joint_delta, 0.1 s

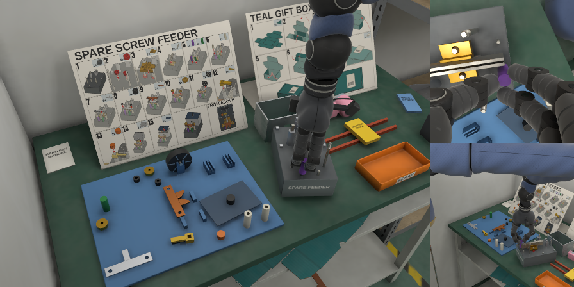R joints 86 61 -116 119 -63 -13 19, 563 -362 122, -2 5 -100, -58 81 5, 2, tips 0 -15 176, 15 16 178, -15 5 177. Torso joints 898. Base. Camera 268 198 734, 52 -51 -69, -69 -72 0

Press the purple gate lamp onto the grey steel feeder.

R497499500497503499498498t500507497i500490496m500498498 B500500500
